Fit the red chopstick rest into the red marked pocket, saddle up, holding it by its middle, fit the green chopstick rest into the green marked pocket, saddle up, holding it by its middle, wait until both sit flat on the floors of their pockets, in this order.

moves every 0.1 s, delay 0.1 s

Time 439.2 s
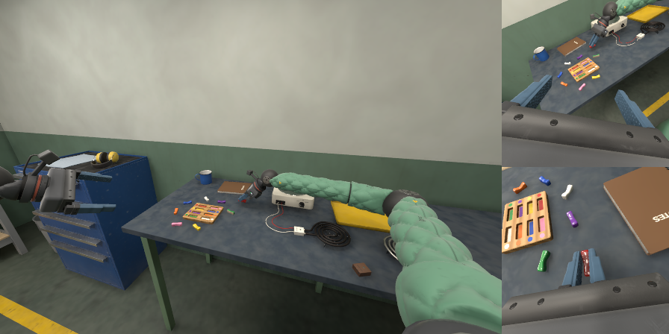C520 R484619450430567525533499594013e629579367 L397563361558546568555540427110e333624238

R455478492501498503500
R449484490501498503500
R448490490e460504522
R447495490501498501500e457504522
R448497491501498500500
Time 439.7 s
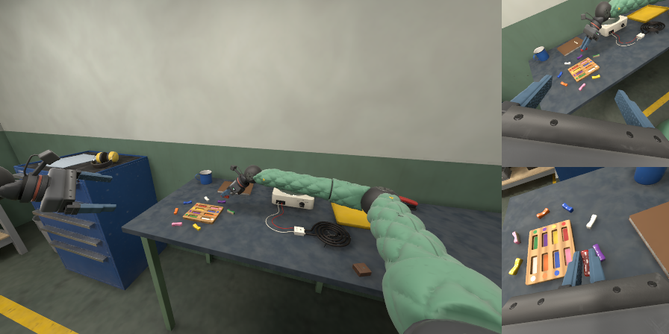C520 R462612446427564523531500595013e617580375 L397563361558546568555540427110e333624238

R448504490500498498500
R450509490499499497500
R460513492499499496500
R471515494499498496500
R484514496499498496500 L501498498
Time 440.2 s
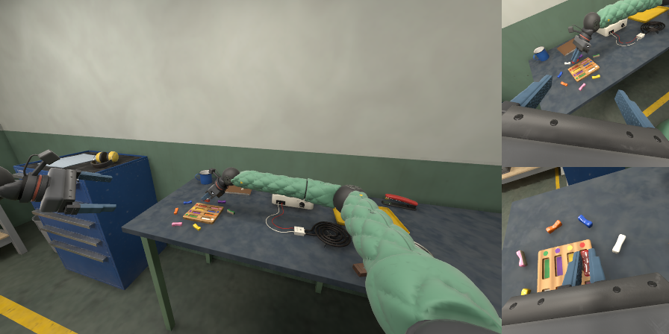C520 R437618442430568520527500596013e594583384 L398563361558546568555540427110e334623238

R493511497
R499505499500500499500
R500501499
hold
hold
L500499499
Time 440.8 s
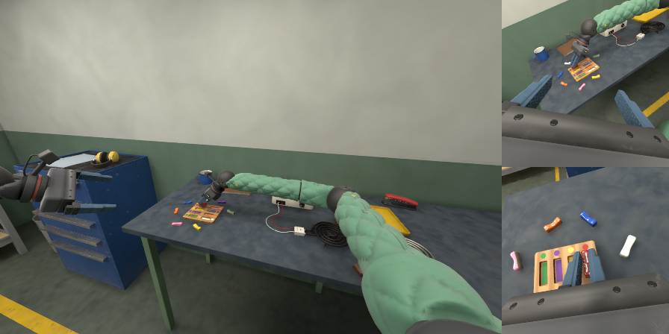C520 R435622442431570519526500597013e591584385 L398563361558545568555540427110e333623238

hold
hold
R500499499
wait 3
R500500498
R500502498e493501502
R500504499
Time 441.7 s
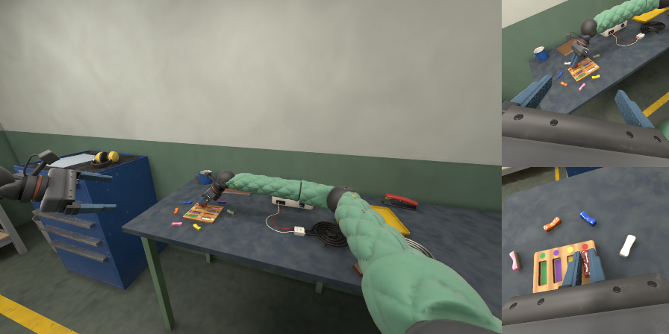C520 R435622442431570519526500597013e591584385 L398563361558545568555540427110e333624238

R500503499
R500503499
R501502499
hold
hold
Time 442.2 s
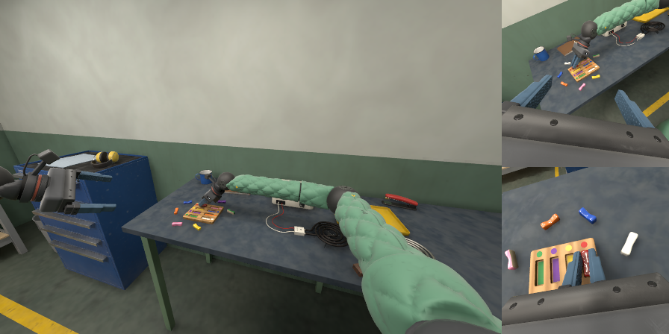C520 R435625442431570519526500597013e591584385 L398563361558545568555540427110e333623238

R500499498500500499500
hold
hold
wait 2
R500499499500500500510
R500499499500500500505
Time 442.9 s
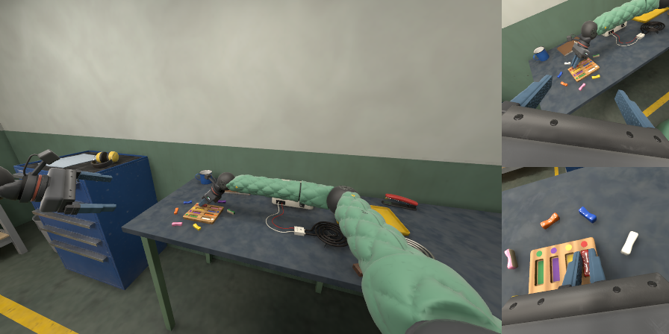C520 R435625442431570519526500597013e591584385 L398563361558545568555540427110e333623238

hold
hold
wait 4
R501493499500501500500
R504487498500502500500
R512480495500505501500
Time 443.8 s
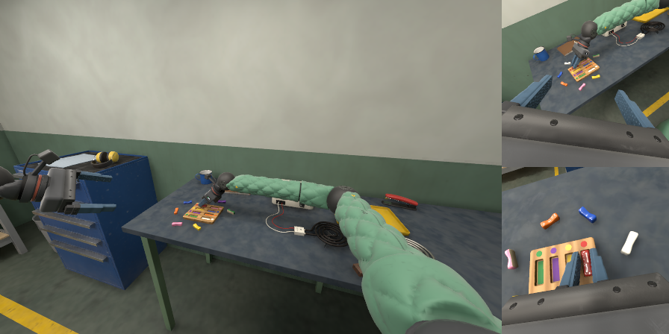C520 R436623442432570519527500596018e592583385 L398563361558546568555540427110e333623238

R522477492500507501500
R534476488500508501500
R542480485500509500500
R546487484499509498500
R546491483498508496516e531490487
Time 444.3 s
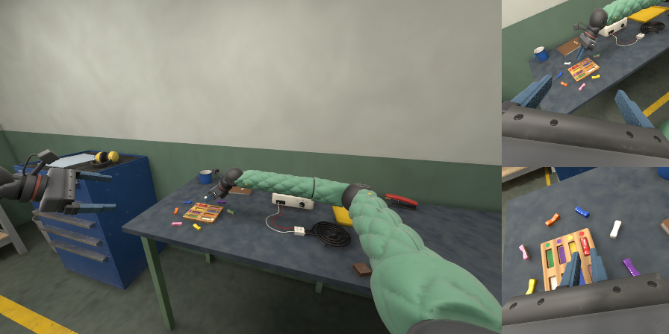C520 R449614437434570527538500592018e605579381 L398563361558545568555540427110e333623238

R546496483497508495500e531489486
R546499484497508494500
R542504485496509492500
R536508487495508491500
R525512490495507492500
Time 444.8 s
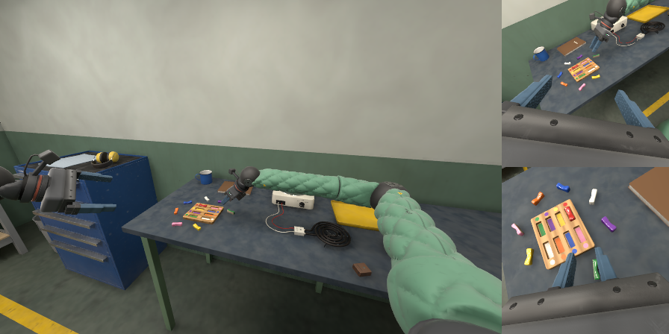C520 R472613430445576533552500585034e623574373 L397563361558546568555540427110e333624239

R515513494496506494500
R506509496498503496500
hold
hold
hold
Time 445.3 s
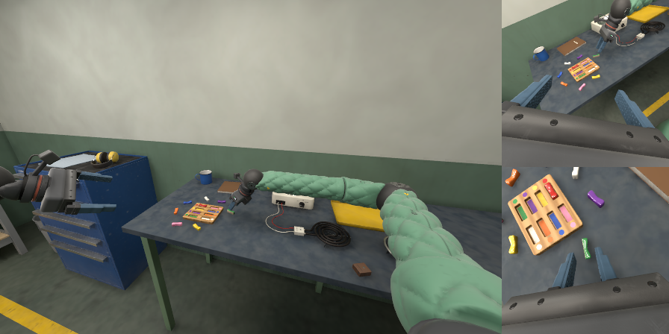C520 R480618427455583533559500581034e625574371 L397563361558546568555540427110e333624239

hold
R499498499
R498498499
R497498499
hold
hold
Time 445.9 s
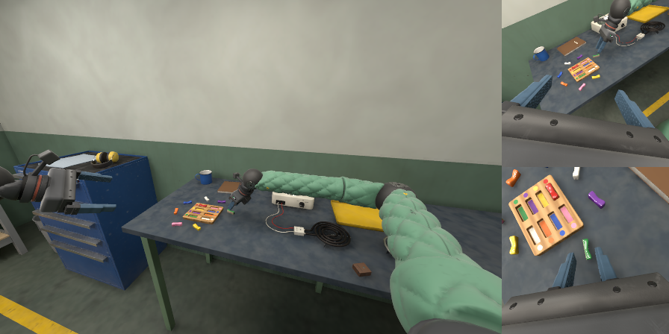C520 R479618427455583533559500581034e625574371 L397563361558546568555540427110e333624238

R500498498
R500499498
R497505501
R493511504500501500492
R491515506
R491514506
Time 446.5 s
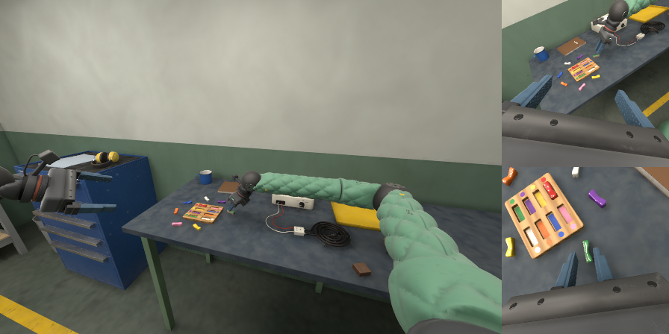C520 R477622428455583533559500581026e623575372 L397563361558546568555540427110e333624239

R494511504
R495507501
R498502500
hold
hold
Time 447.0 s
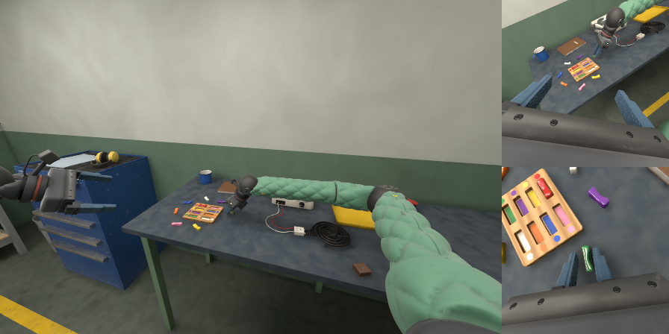C520 R475627430455583533559500580026e620578374 L397563361558546568555540427110e333624238

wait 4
R500498500
hold
R500498499
hold
R500498498500500500481
hold
hold
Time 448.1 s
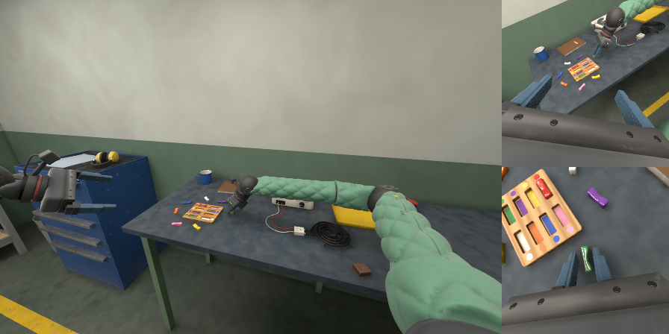C520 R475627431455583533559500580020e620578373 L397563361558546568555540427110e333624239

hold
R500499499501500499500
R500498499505500496500
R500497499510500492500e488497507
R499497499513500490500
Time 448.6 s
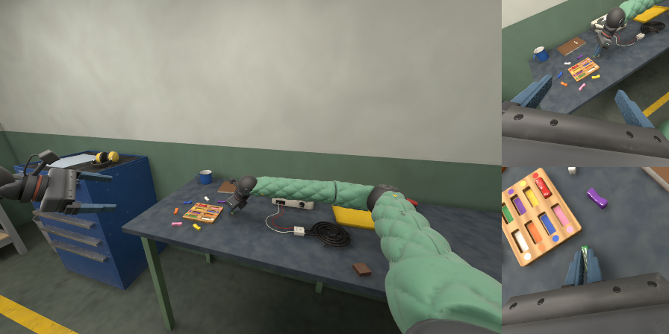C520 R475626431460583539559491580008e619577374 L397563361558546568555540427110e333624238

R499497499514500490500
R500498499515500490500
R500498498515500489500
R500499499515500489500
R500500499513500490500
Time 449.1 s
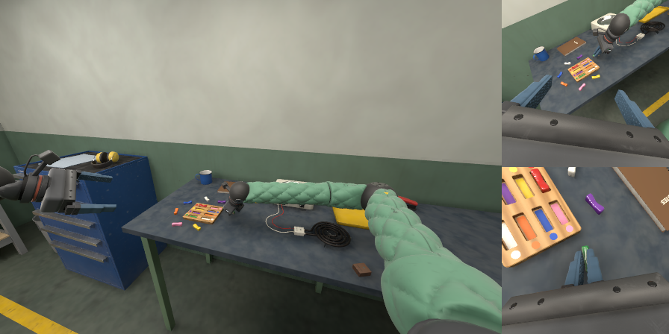C520 R475626431474576560554460574008e614577377 L397563361558546568555540427110e333624238

R500500499509500493500
hold
hold
hold
R500499498500500500504
hold
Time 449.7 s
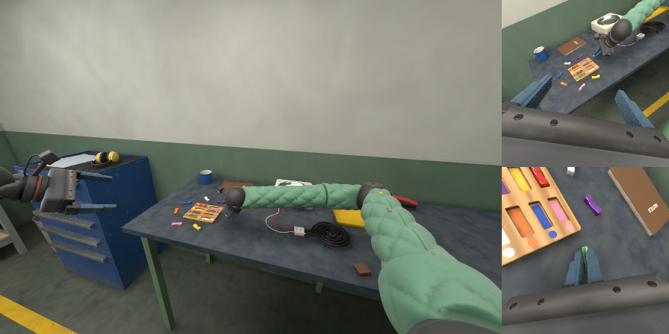C520 R475627431479573565552451571008e612577378 L397563361558546568555540427110e333624238

hold
hold
R499498498
R497498496e492498504
R496498493
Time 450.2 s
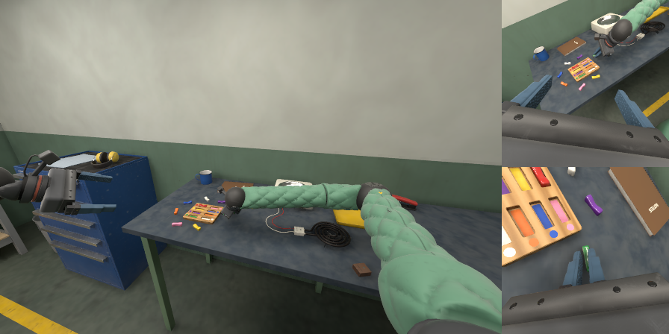C520 R475627430479573565552451571012e611577378 L397563361558546568555540427110e333624239

R495497492
R496496493499500503500
R497494496495499508500
R501492498492499512522
R504489498491499515500
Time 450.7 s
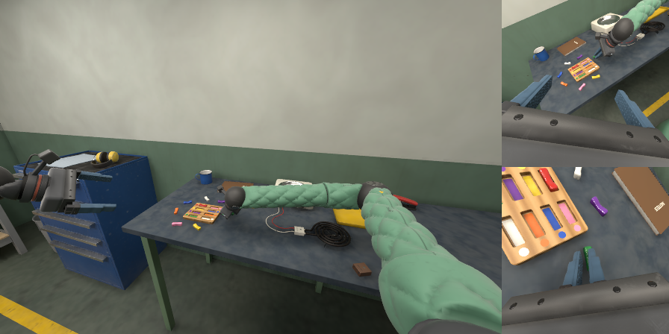C520 R473625428473574562554458573012e612576378 L397563361558545568555540427110e333623239

R505490497490498516500
R507491498489498517500
R508493499489498517500
R507496498490498516500
R505497499492498513500e514500491
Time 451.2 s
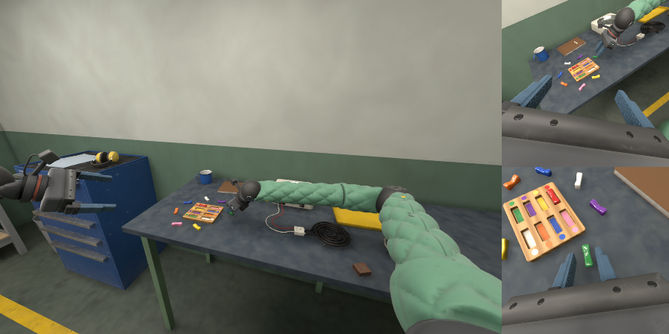C520 R477622428450573547560490579034e625577371 L397563361558546568555540427110e333623239

R502498499495499507500
hold
hold
hold
hold
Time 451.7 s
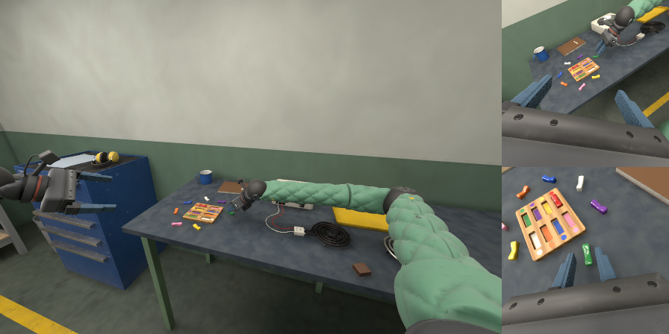C520 R477622428443571542560500580034e630577368 L397563361558546568555540427110e333624239

hold
R500499498
R500500498
hold
hold
hold
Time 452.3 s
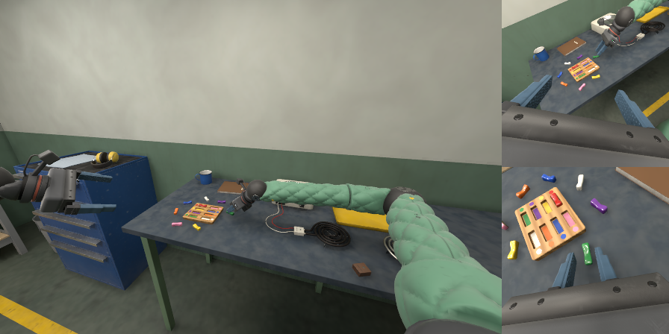C520 R477622427443571542559500580034e630577368 L397563361558546568555540427110e333624239

R497501501
R494505504501499501492
R492508505
R492508504500500500500
R493505503
R495503503
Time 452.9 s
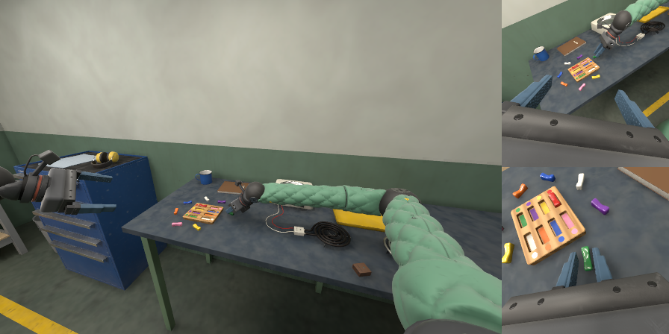C520 R474626430443571542559500581026e626579370 L397563361558546568555540427110e333624238

hold
R499499499
hold
hold
R499498498500500500484
hold
